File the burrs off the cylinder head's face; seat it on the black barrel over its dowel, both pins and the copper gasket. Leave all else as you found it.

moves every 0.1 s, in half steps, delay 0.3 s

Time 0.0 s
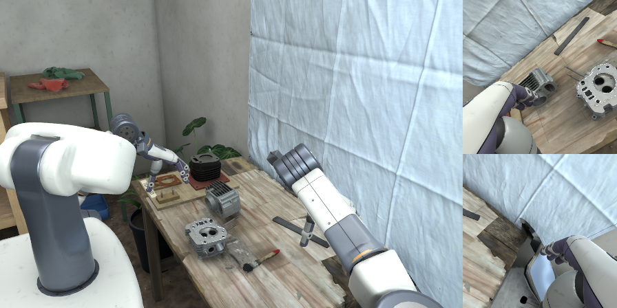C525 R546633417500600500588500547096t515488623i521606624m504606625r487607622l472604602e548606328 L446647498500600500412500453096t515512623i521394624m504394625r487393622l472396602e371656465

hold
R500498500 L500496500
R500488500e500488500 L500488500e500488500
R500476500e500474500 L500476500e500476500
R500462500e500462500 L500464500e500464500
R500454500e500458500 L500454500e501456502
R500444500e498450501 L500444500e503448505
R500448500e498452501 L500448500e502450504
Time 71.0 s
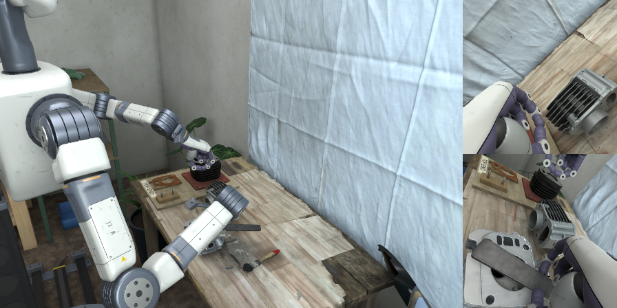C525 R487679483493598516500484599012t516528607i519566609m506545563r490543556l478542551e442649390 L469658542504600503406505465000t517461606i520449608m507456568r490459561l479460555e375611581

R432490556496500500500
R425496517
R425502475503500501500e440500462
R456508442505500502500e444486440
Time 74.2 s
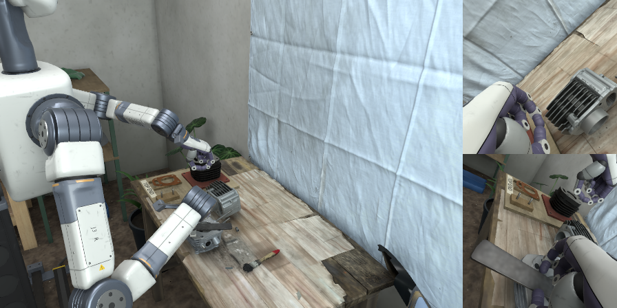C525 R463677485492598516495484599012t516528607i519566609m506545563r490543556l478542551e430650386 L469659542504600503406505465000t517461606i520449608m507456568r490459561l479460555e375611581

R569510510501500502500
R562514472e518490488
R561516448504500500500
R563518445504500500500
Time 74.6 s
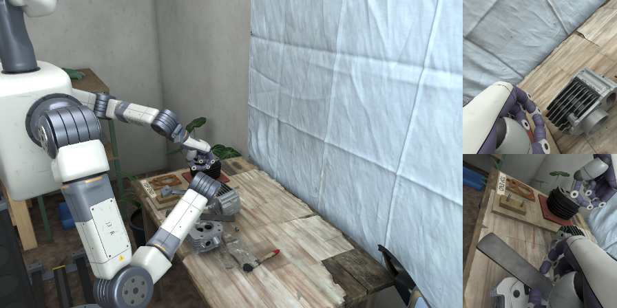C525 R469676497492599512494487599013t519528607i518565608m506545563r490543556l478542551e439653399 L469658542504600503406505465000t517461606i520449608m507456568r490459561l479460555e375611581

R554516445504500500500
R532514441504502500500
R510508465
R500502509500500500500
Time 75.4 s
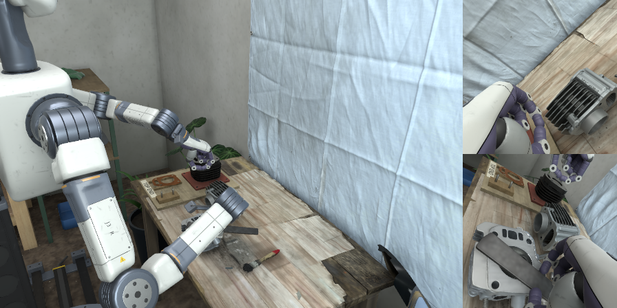C525 R485679484492598516495483598012t519528607i518565608m506545563r490543556l478542551e443648391 L469658542504600503406505465000t517461606i520449608m507456568r490459561l479460555e375611581

R456494549e486518537
R480498525
R495500507500500500500
hold
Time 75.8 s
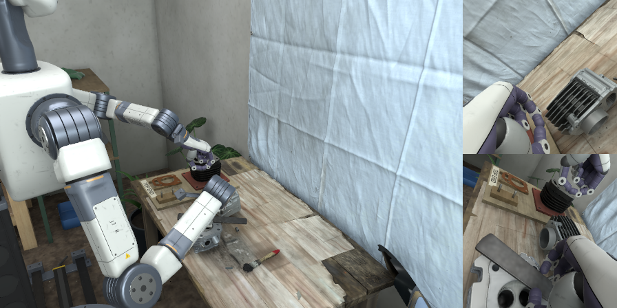C525 R475677496492599513494487599012t519527607i518565608m506545563r490543556l478542551e442652399 L469658542504600503406505465000t517461606i520449608m507456568r490459561l479460555e375611581

R500502500
R494502497
R468502488
R444502476
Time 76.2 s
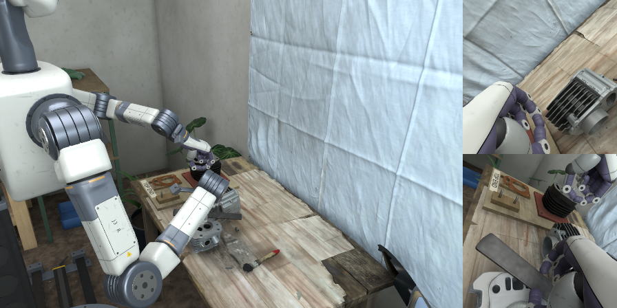C525 R473676499492599512494487599012t519527608i518565608m506545563r490543556l478542551e442653401 L469658542504600503406505465000t517461606i520449608m507456568r490459561l479460555e375611581

R432504460503500501500
R445508446t500525485
R485514428505500502500e458478425
R528518418507500501500
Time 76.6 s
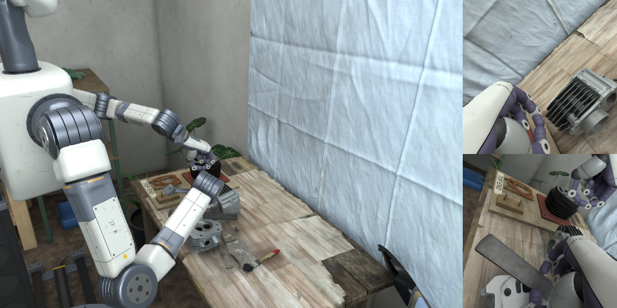C525 R468676497492599513494487599012t519528608i518565608m506545563r490543556l478542551e438653398 L469659542504600503406505465000t517461606i520449608m507456568r490459561l479460555e375611581

R555520417507502501500
R563518433
R567514472
R571510509
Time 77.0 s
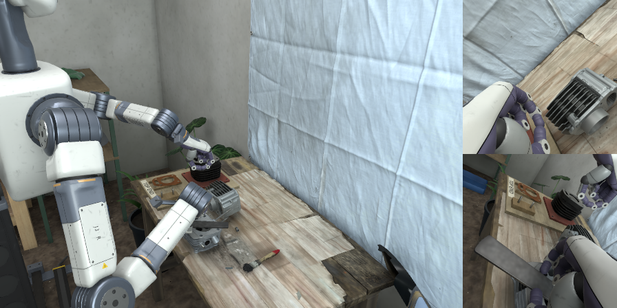C525 R463677485492598516494483598012t518528607i518566608m506545563r490543556l478542551e431649384 L469658542504600503406505465000t517461606i520449608m507456568r490459561l479460555e375611581

R569506530
R555504529e539510542
R502504508
R444500490
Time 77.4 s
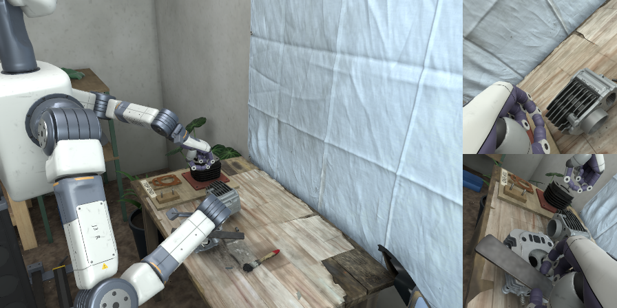C525 R476679478492598518495481598012t518528607i518565608m506545563r490543556l478542551e436646381 L469658542504600503406505465000t517461606i520449608m507456568r490459561l479460555e375611581

R411496496
R413494521498498501500
R436494549496498500500e479524532
R468494566493500499500
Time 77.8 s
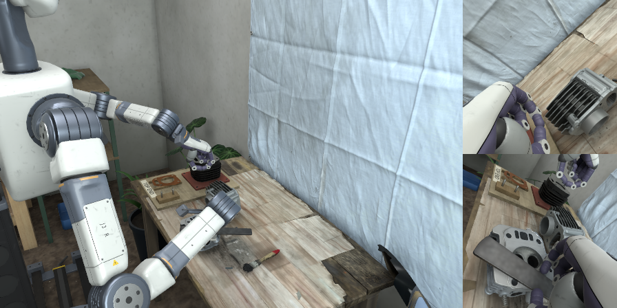C525 R478679480492598518495482598012t516528607i518566608m506545563r490543556l478542551e438647383 L469659542504600503406505465000t517461606i520449608m507456568r490459561l479460555e375611581

R514498567
R552504553496500500500
R574510514500500500500
R572516474503500501500
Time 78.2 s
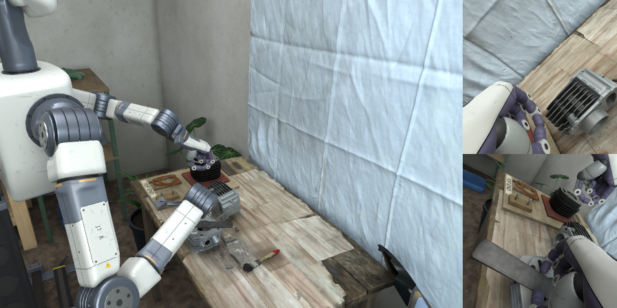C525 R465677488492599515494485599012t516528607i518565608m506545563r490543556l478542551e434650388 L469658542504600503406505465000t517461606i520449608m507456568r490459561l479460555e375611581

R560518444504500500500e505484463
R544518439507500501500
R524514457
R512510480
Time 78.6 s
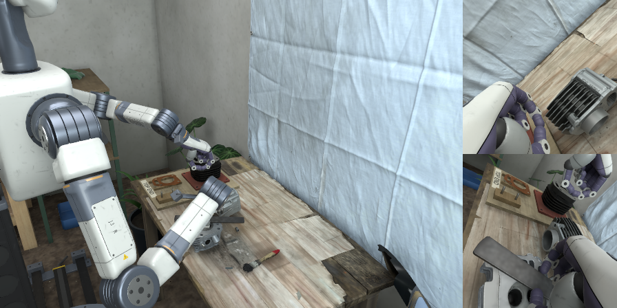C525 R476677492492599514494485599012t517528607i518566608m506545563r490543556l478542551e442650394 L469659542504600503406505465000t517461606i520449608m507456568r490459561l479460555e375611581

hold
hold
R504508500
R512506518497498499500
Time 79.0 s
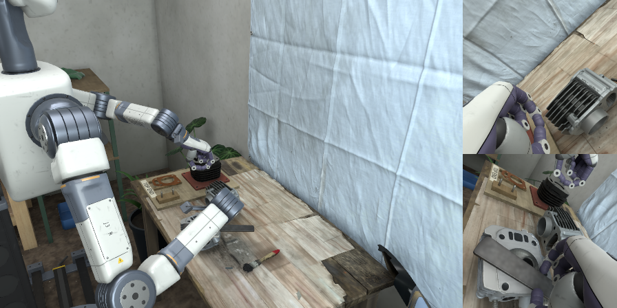C525 R482679484492598518494482598012t517528607i518566608m506545563r490543556l478542551e442648388 L469658542504600503406505465000t517461606i520449608m507456568r490459561l479460555e375611581

R515504540495494498500
R490502551
R457498554496498500500
R442498553
